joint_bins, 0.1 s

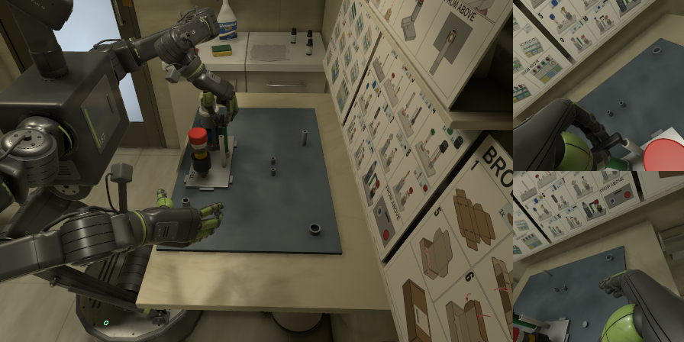R joints 71 104 -66 124 -46 42 -139, 369 -280 180, -1 89 -45, 96 -11 -24, 96, tips 15 -12 123, 21 106 124, 4 106 125, -13 107 122, -28 104 102. L joints 104 27 -78 123 72 -101 93, 401 34 167, 1 -1 -100, -100 1 -1, 7, tips 15 -35 124, 24 -57 126, 7 -57 125, -11 -42 56, -22 -42 51. Torso joints 343. Base. Camera 516 -736 674, -2 74 -67, 100 2 0

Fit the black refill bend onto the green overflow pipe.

128 128 128 128 128 128 128 255 128 128 128 128 128 128 128 128 128 128 128 128 128 128 128 128 128 128 129 127 128 130 0 128 128 128 128 128 128 128 128 128 128 128 128 128 128 128 128 128 128 128
